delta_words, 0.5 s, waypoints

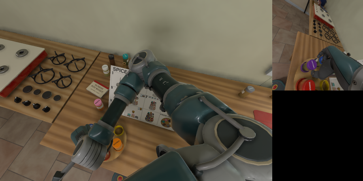R -216 579 103, -1 100 0, -73 -1 68, 35, tips 15 12 124, 15 81 125, 6 44 71, -10 40 62, -22 39 55. Base. Head -29 57. Camera 743, 0 84 54, 100 0 0

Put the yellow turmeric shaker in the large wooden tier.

R left 64 up 5 near 21 tipaway 0 open 2t500498500i500502500m500500502r500500504l501500504 B500500500
